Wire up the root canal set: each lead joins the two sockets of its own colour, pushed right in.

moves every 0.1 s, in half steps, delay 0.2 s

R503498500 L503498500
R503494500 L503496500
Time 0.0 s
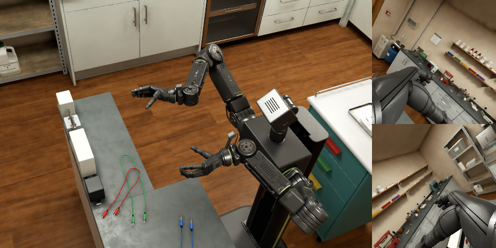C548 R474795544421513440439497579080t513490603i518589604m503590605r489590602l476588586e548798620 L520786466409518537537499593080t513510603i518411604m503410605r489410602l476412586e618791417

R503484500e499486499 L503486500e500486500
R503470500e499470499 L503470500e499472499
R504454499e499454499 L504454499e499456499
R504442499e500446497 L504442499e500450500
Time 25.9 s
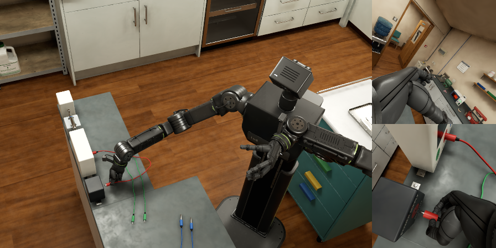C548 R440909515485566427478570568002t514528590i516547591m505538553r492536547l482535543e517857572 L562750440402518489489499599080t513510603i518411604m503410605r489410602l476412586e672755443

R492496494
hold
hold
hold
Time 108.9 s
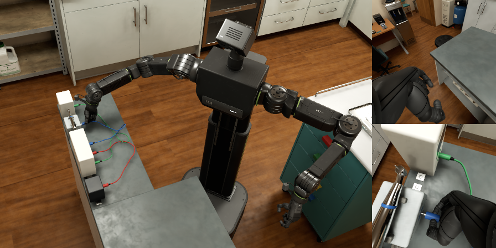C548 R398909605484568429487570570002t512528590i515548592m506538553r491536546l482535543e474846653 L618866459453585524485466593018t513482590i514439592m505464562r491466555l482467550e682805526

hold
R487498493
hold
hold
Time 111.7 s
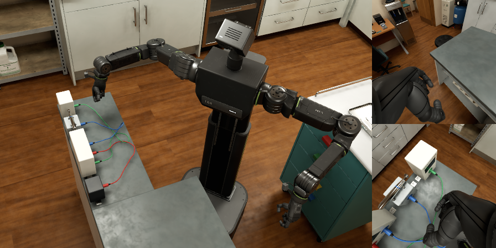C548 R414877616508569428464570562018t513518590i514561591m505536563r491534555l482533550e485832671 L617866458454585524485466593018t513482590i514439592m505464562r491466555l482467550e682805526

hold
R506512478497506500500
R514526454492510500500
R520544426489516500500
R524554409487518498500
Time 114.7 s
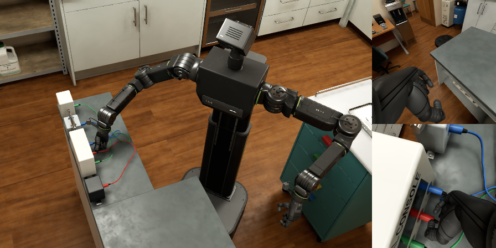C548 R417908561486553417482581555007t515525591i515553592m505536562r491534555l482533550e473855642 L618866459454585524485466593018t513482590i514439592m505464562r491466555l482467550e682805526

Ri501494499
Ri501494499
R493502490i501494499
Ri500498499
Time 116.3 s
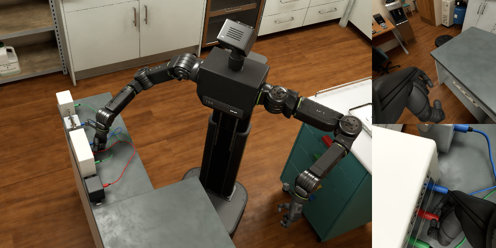C548 R416908559486553416482582555001t512529589i515549593m505536556r492533550l482534545e472855640 L618866459453585524485466593018t513482590i514439592m505464562r491466555l482467550e682805526

R499498501t503499501i500502497m500500505r500500503l500500503
Rt502491501i499512498m500499506l500499503
Rt502488502i498513499m500500505
Rt500489502i498512500m500500502r500500502l500500501
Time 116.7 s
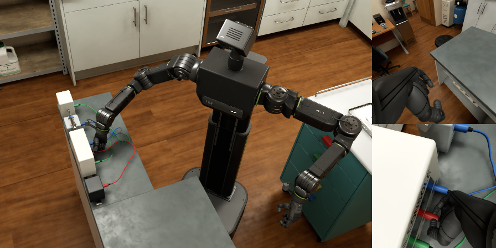C548 R416908559486553416481582555001t512529589i515550592m505536557r492533551l482534546e472855641 L617866458454585524485466593018t513482590i514439592m505464562r491466555l482467550e682805526

Rt500496500i499508500m500501502l500500501
Rr500500502l500500501
R500500511l500500501
R501498516i500501500r500500501l500500501
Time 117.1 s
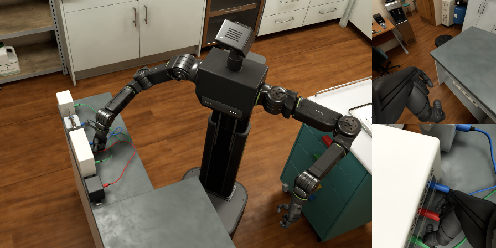C548 R416908558486553416481582555019t514517591i514562591m505536561r492533553l482533548e472855641 L617867458454585524485466593018t513482590i514439592m505464562r491466555l482467550e682805526

R505492526r500501501l500500501
R510484540i499500500
R518470551500496500500i500501500r500500501l501500501
R528450550500484500500i500502500
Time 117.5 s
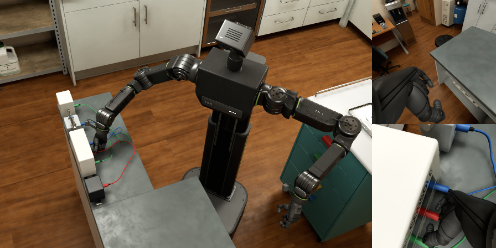C548 R416907558487553416481582554019t514518590i514563591m505536562r492533555l482533549e472854642 L617867458454585524485466593018t513482590i514439592m505464562r491466555l482467550e683805526

R538426543500474500500
R549406537501470499500
R556396535503468500500e506448552
R556402527500468500500i500499500e503446547
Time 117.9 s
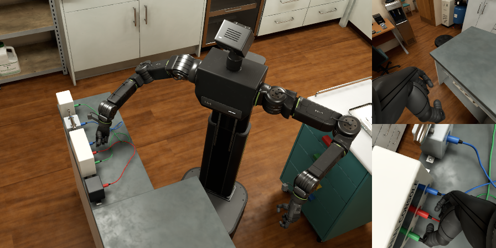C548 R420900565493552415477582552018t514518590i514561591m505536562r492534556l483533550e475850650 L616866458454585524485466593018t513482590i514439592m505464562r491466555l482467550e683805526

R549412520500470500500i500498500e497440544
R538432514500474500500e498450532
R527452511500478500500
R515474507
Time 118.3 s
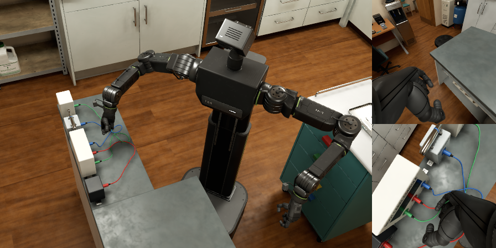C548 R430883570508552415468582548019t514518590i514562591m505536562r492534556l483533550e476841659 L617866458454585524485466593018t513482590i514439592m505464562r491466555l482467550e682805526

hold
R503496503
hold
hold
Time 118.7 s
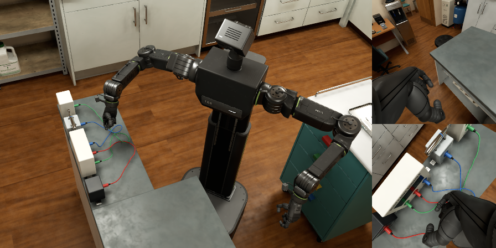C548 R434877572516553416463582544018t514518590i514561591m505536562r492534556l483533550e476837662 L617866458454585524485466593018t513482590i514439592m505464562r491466555l482467550e682805526

hold
hold
hold
hold
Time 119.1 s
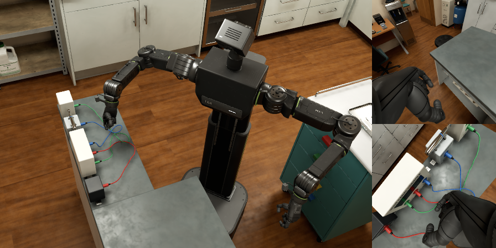C548 R434877571516553417463582544018t514518590i514561591m505536562r492534556l483533550e476837662 L617866458454585524485466593018t513482590i514439592m505464562r491466555l482467550e682805526

hold
hold
hold
hold
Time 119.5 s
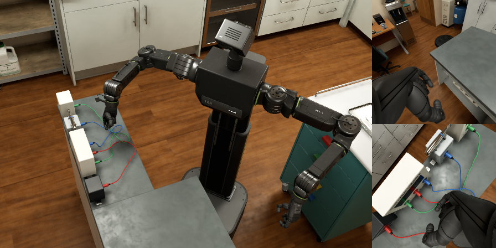C548 R434877572516553417463582544018t514518590i514561591m505536562r492534556l483533550e476837662 L617866458454585524485466593018t513482590i514439592m505464562r491466555l482467550e682805526

done
